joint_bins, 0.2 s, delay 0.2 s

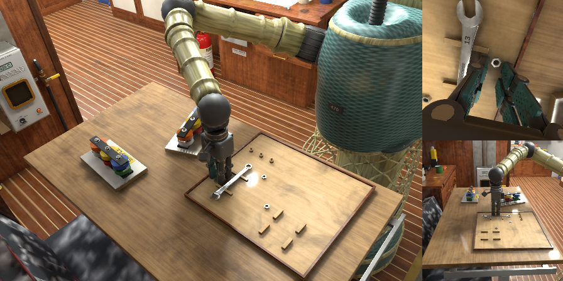R joints 117 32 68 108 -70 -78 -116, 684 -40 877, 0 -1 -100, 10 -100 1, 22. Torso joints 455. Camera 1128 587 1653, -43 -63 -64, -78 62 -9

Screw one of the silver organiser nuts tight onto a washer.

128 128 128 128 128 128 128 19 128
